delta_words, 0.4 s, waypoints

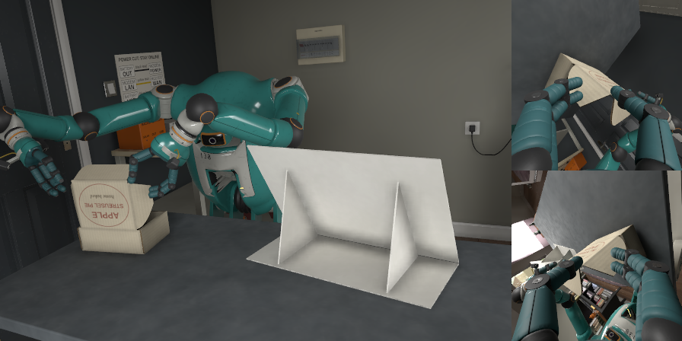R -531 286 1097, 63 71 -32, -43 66 62, 40, tips 0 -29 146, 12 28 146, -12 28 147. L -294 286 1026, -69 72 8, -70 -65 -28, 40, tips 0 29 145, 12 -28 146, -12 -28 146. Base. Camera 471, -2 26 97, 100 9 0

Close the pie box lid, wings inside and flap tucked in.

R right 31 down 10 near 3 tipnear 1 open 1t500500500i500500500m500500501 L left 27 down 9 away 14 tipnear 1 open 1t500500500i500500500m500500500 B500500500
